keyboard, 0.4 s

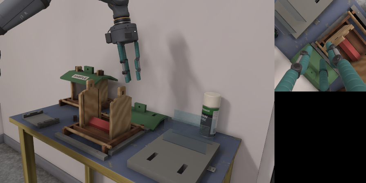R -16 156 796, 20 98 -8, -58 5 -81, 39. Base. Camera 385, 1 26 97, 100 -5 0

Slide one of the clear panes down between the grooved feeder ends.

> d88 f26 s20 i5 e20 l11
